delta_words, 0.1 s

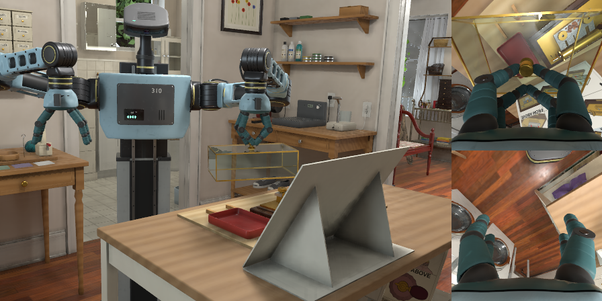R -434 195 1191, 0 100 0, 99 0 14, 112, tips 19 -66 131, 19 66 131, -19 66 131, -19 -66 131. L 83 190 1225, 1 100 0, 99 -1 14, 14, tips 19 15 129, 19 -16 131, -19 -4 126, -19 5 126. Base. Camera 435, 1 18 98, 100 -3 0

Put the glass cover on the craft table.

R right 0 tipaway 0 L left 55 up 2 near 20 cw 12 close 14t500467479i500548458m500535468r500465469 B500500500
